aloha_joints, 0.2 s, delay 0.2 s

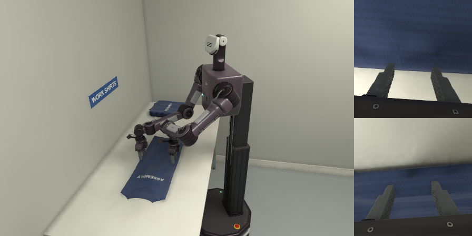R joints 28 -11 -14 54 24 -83 17, 573 -83 858, 0 0 -100, -40 -92 0, 56. L joints 56 16 -95 87 -73 -32 135, 359 11 857, 0 1 -100, -40 -92 -1, 56. Torso joints 875. Base. Camera 553 1379 1909, -15 -87 -47, -98 19 -4
[0.982, 0.274, -1.656, 1.524, -1.282, -0.558, 2.349, 0.51, 0.496, -0.192, -0.244, 0.941, 0.417, -1.453, 0.304, 0.51, 0.875, 0.000, 0.000, 0.000]

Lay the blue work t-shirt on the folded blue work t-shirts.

[0.982, 0.281, -1.656, 1.526, -1.279, -0.558, 2.344, 0.51, 0.493, -0.192, -0.247, 0.946, 0.419, -1.456, 0.304, 0.51, 0.875, 0.000, 0.000, 0.000]
